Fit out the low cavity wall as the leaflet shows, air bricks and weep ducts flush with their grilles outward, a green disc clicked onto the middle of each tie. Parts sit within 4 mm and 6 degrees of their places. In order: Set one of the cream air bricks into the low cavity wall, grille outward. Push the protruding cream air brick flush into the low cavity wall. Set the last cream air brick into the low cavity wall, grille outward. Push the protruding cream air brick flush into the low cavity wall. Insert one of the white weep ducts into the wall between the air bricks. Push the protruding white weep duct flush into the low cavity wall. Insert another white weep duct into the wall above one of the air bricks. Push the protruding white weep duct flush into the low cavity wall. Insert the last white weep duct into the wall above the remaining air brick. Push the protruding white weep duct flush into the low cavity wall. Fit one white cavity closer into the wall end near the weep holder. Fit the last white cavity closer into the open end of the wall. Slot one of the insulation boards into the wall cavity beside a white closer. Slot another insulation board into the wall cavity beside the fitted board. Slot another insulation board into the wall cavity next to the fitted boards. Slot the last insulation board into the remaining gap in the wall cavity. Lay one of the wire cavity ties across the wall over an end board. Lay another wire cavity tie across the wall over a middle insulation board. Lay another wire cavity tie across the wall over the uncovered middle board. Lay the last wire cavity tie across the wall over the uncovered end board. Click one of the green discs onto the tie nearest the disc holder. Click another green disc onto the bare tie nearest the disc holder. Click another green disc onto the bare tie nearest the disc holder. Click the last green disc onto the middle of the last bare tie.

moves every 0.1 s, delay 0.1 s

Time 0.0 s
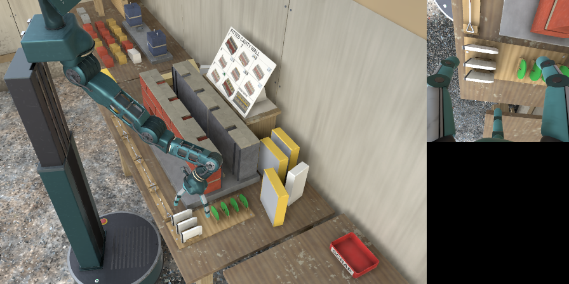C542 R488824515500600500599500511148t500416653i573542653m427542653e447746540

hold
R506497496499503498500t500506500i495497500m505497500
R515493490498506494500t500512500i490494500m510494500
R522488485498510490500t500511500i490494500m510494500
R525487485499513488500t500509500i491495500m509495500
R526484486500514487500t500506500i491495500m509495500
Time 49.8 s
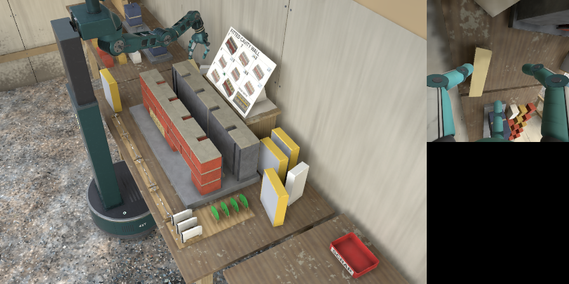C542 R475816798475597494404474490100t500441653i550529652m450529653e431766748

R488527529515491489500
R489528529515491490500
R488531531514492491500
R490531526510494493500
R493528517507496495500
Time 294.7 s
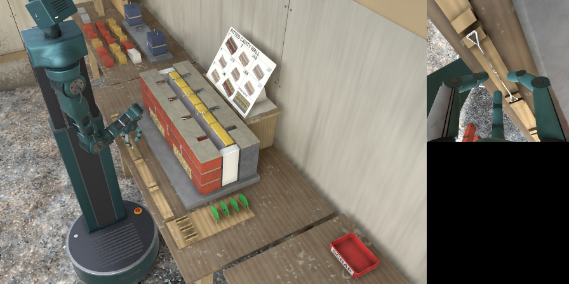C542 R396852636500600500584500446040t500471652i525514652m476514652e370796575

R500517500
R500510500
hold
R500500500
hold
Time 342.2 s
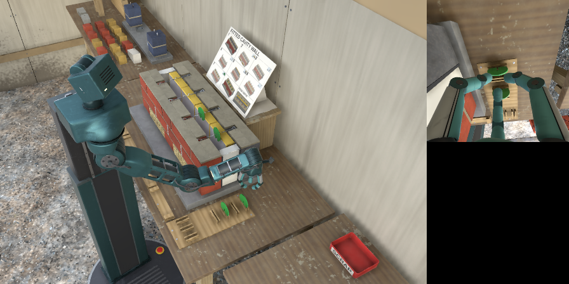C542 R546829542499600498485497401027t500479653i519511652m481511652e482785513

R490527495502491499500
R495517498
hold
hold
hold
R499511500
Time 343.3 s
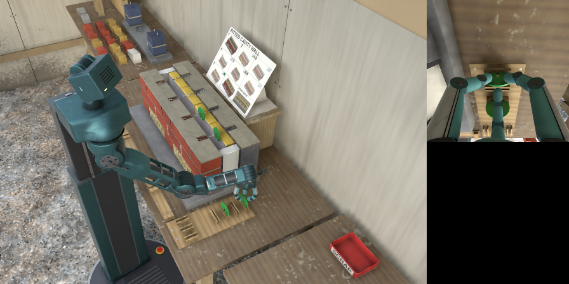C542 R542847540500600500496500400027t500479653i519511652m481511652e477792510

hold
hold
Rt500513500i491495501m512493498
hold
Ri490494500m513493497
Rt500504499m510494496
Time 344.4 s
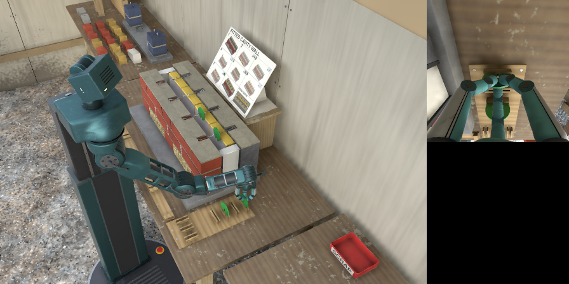C542 R542847540500600500496500400003t500491653i509505654m491505653e477792510

Ri486492490
hold
hold
hold
Rt500499500i501500500
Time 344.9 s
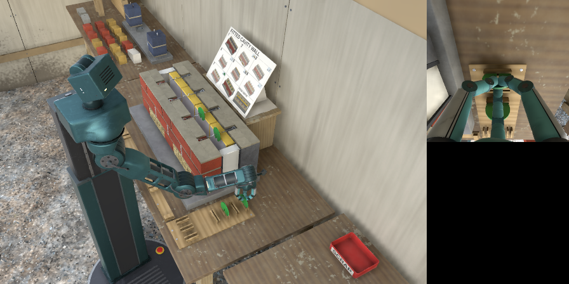C542 R542847540500600500496500400001t500492653i507504652m490506653e477792510

R500501500t500498499i501501500
hold
Rt500500498
Rt500502498i498499499
Rt500504499i497498499
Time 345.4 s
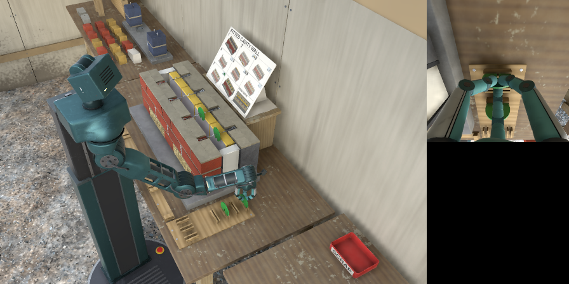C542 R542847540500600500496500400004t500489652i508505653m491505653e477792510

R500499500
R500488500
R500476500
R501466501
R502463503
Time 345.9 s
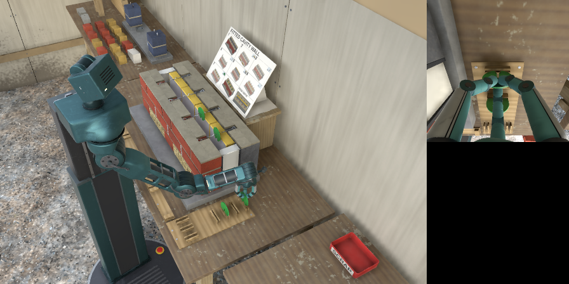C542 R542841540500600500496500400003t500490653i508505653m491505653e477792510

R504462506
R505465508501501500500
R504478506
R501492502
hold
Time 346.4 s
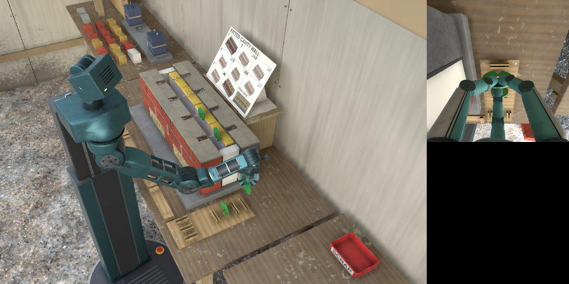C542 R544825543501600501495501400003t500490653i508505653m491505653e481787512

hold
R503484504500502500500
R506468509500504499500
R508454513501505497500
R508451515501506497500
R509447517502507497500
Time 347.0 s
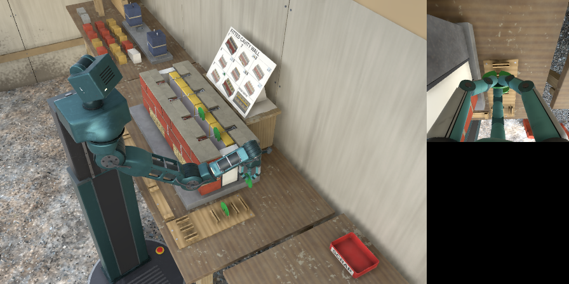C542 R546814546502600501491501400003t500490653i508505653m491505653e484782514

R509447518502507498500
R507449519501506498500
R505449522500505498500
R502451526500504499500
R499453530
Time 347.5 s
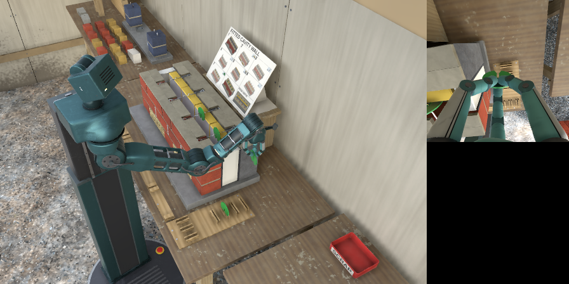C542 R550784557507600503479504402003t500490653i508505653m491505653e492764523

R494459535499500500500
R488467540498498501500
R481478545498497502500
R476486547498496503500
R473490548497494503500
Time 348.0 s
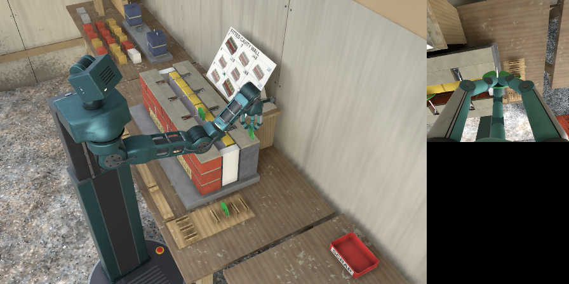C542 R545768575505600500480502402003t500490653i508505653m491505653e491750534

R472489547497493503500
R470489546498493503500
R469489545498494503500
R469491545498495503500
R469494544498496502500
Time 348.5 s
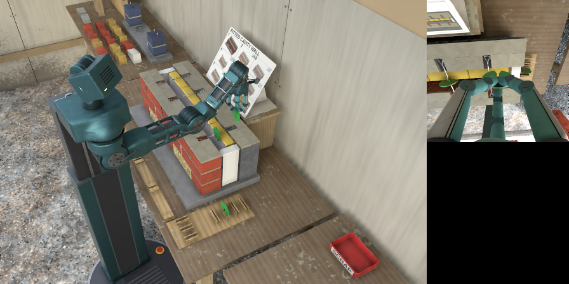C542 R528762601499600495492495400003t500490653i508505653m491505653e482735552

R473499540499497501500
R478502533500498501500
R487502518
hold
hold
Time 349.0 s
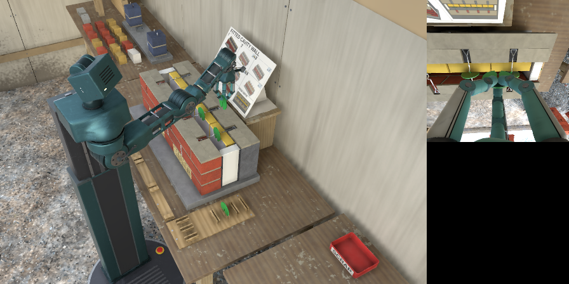C542 R517762617497600493496493400003t500490653i508505653m491505653e476727559

R501500499
B499500500
B492500501
B480500501
B465500501
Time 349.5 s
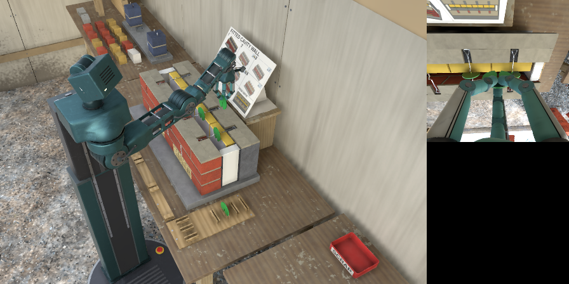C542 R517762618497600494496494400003t500490653i508505653m491505653e473728562

B452500501
B443500501
B438500502
B437500502
B441500502
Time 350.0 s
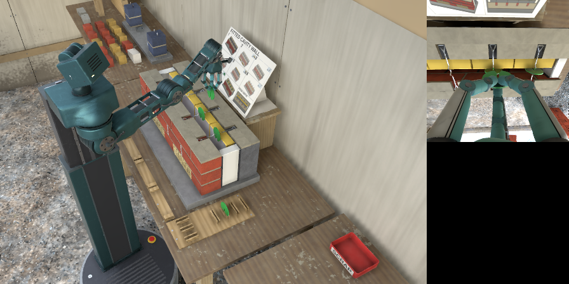C542 R501762638497600494497493400003t500490653i508505653m491505653e460728580

B449500501
B459500501
B472500501
B487500501
hold
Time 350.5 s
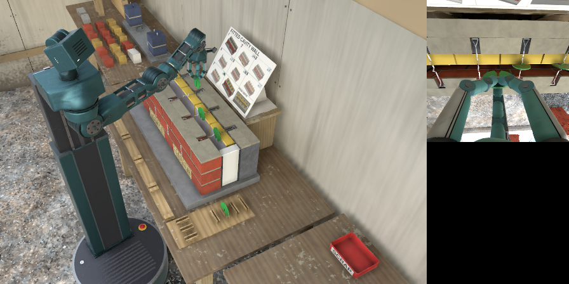C542 R485762659497600493497493400003t500490653i508505653m491505653e445728600

hold
hold
hold
hold
hold
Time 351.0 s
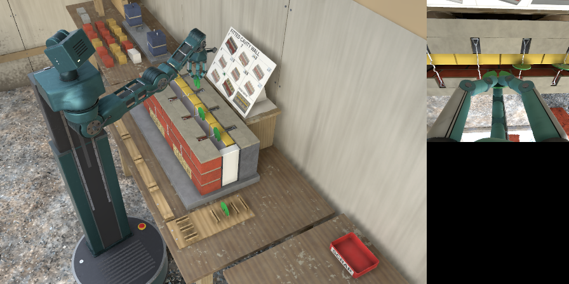C542 R486762658497600494497494400003t500490653i508505653m491505653e444728600

hold
hold
hold
hold
R490509507501500500500
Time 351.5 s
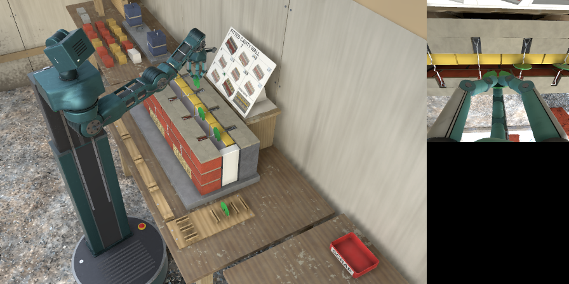C542 R486762659497600494497494400003t500490653i508505653m491505653e444728600

R481520514502500499500
R473529521503501498500
R471531523504501498500
R475529518504500499500
R483525512
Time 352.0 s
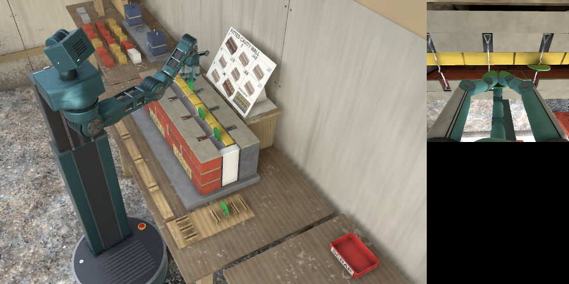C542 R476772666499600498496498400003t500490653i508505653m491505653e439744604

R493514505
R498505501
hold
hold
hold
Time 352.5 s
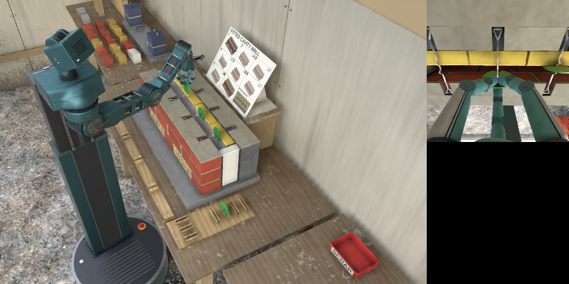C542 R471779670499600500497500400003t500490653i508505653m491505653e436751605

hold
hold
hold
R500499500
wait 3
R500509499
R499517499
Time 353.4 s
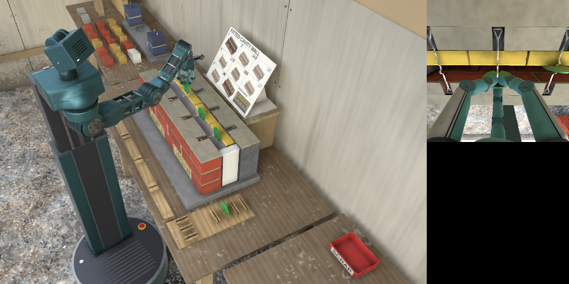C542 R471780670499600500497500400003t500490653i508505653m491505653e436752605

R499521500
R500519501
R501519500
R501520500
R501518500
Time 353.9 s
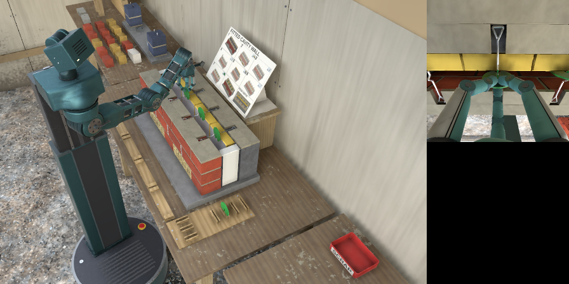C542 R471789670499600500497500400003t500490653i508505653m491505653e435757604

R500515500
R500513500
R500515500
R500516500
Rt500502500i499499499
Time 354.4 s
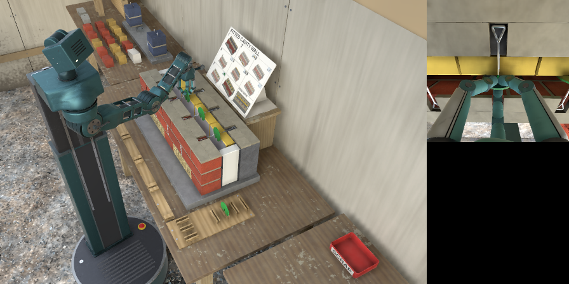C542 R472794670500600501497501400003t500491652i508505653m491505653e434760603

Ri498499499
Rt500503501
Rt500504500i496498498
R500506500
R500502500t500505497i495497498
R500500500
R500497500
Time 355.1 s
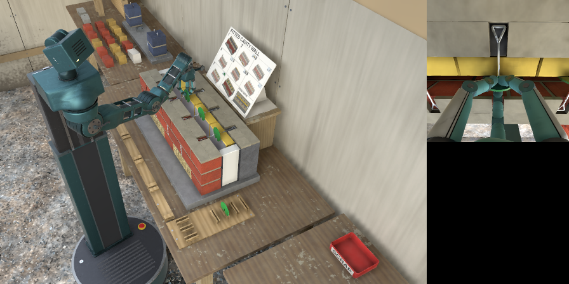C542 R472794670499600500497500400003t500491654i508505653m491505653e434761603

hold
R500497500
hold
hold
hold
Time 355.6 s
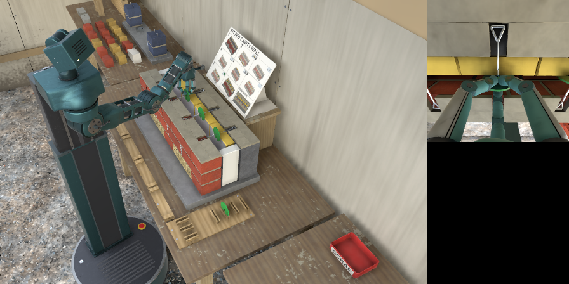C542 R472793670499600500497500400003t500491653i508505653m490506653e434760603

R500502500
R500504499
R500504499
hold
hold
Rt500488498i509505499m491505499
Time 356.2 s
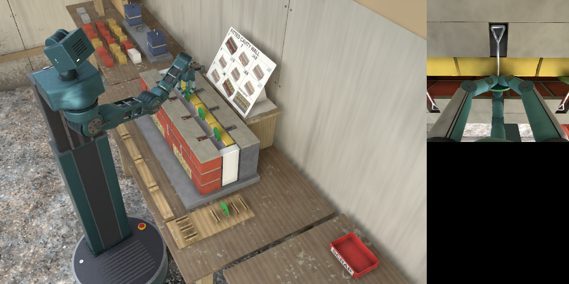C542 R472794670499600500497500400003t500491653i508505653m490505653e434760603

hold
Rt500488497i509505499m491505499
Rt500491501i509505501m488507501
Rt500497502i504502501m484509503
Ri501500502m484509506
